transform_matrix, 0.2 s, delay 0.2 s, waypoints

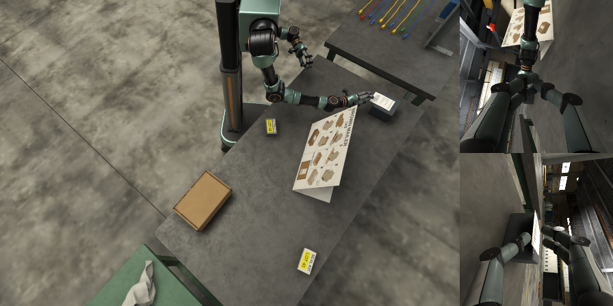R 683 -149 884, 92 36 -13, 13 5 99, 17, tips 0 -18 145, 12 15 147, -12 17 147. L 341 22 917, 45 -88 -16, -26 4 -96, 0, tips 0 4 145, 12 -4 146, -12 -5 146. Base. Camera 103 -1095 2093, -11 39 -91, 99 14 -6
right matrix: -0.362 0.125 0.924 0.683 0.932 0.047 0.359 -0.149 0.001 0.991 -0.134 0.884; gripper: 0.017; thumb: 0.000 -0.018 0.145; index: 0.012 0.015 0.147; middle: -0.012 0.017 0.147
left matrix: -0.854 -0.264 0.449 0.341 -0.475 0.039 -0.879 0.022 0.214 -0.964 -0.158 0.917; gripper: 0.000; thumb: 0.000 0.004 0.145; index: 0.012 -0.004 0.146; middle: -0.012 -0.005 0.146
base: 0.000 0.000 0.000

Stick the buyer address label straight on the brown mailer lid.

right matrix: -0.362 0.129 0.923 0.709 0.932 0.049 0.359 -0.149 0.001 0.990 -0.138 0.877; gripper: 0.007; thumb: 0.000 -0.013 0.145; index: 0.012 0.009 0.147; middle: -0.012 0.012 0.147
left matrix: -0.853 -0.262 0.451 0.342 -0.476 0.038 -0.879 0.022 0.213 -0.964 -0.157 0.917; gripper: 0.001; thumb: 0.000 0.002 0.143; index: 0.012 -0.002 0.145; middle: -0.012 -0.004 0.146
base: 0.000 0.001 0.000
